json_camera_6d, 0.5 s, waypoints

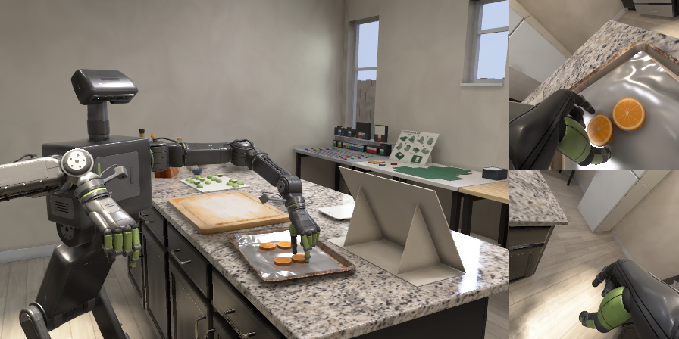R -287 194 955, -1 98 18, 85 10 -52, 30, tips 15 15 125, 15 78 125, 7 44 74, -9 41 66, -21 39 60. L 144 265 1377, 1 98 18, -40 -16 90, 42, tips 15 -7 125, 15 -85 126, 6 -43 67, -9 -40 59, -21 -39 54. Base. Camera 534, 0 -98 -18
{"right": {"position": [-0.287, 0.194, 0.955], "rotation": [0.530, -0.151, 0.835, 0.848, 0.100, -0.520], "gripper": 0.030, "thumb": [0.015, 0.015, 0.125], "index": [0.015, 0.078, 0.125], "middle": [0.007, 0.044, 0.074], "ring": [-0.009, 0.041, 0.066], "little": [-0.021, 0.039, 0.060]}, "left": {"position": [0.144, 0.265, 1.377], "rotation": [-0.917, 0.077, -0.391, -0.399, -0.160, 0.903], "gripper": 0.042, "thumb": [0.015, -0.007, 0.125], "index": [0.015, -0.085, 0.126], "middle": [0.006, -0.043, 0.067], "ring": [-0.009, -0.040, 0.059], "little": [-0.021, -0.039, 0.054]}, "base": [0.000, 0.000, 0.000]}

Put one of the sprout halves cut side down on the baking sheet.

{"right": {"position": [-0.287, 0.194, 0.955], "rotation": [0.530, -0.150, 0.835, 0.848, 0.101, -0.520], "gripper": 0.030, "thumb": [0.016, 0.016, 0.125], "index": [0.015, 0.078, 0.125], "middle": [0.007, 0.044, 0.074], "ring": [-0.009, 0.041, 0.066], "little": [-0.021, 0.039, 0.059]}, "left": {"position": [0.144, 0.232, 1.371], "rotation": [-0.917, 0.077, -0.392, -0.399, -0.160, 0.903], "gripper": 0.043, "thumb": [0.015, -0.007, 0.125], "index": [0.015, -0.086, 0.126], "middle": [0.006, -0.043, 0.073], "ring": [-0.010, -0.040, 0.064], "little": [-0.021, -0.039, 0.058]}, "base": [0.000, 0.000, 0.000]}
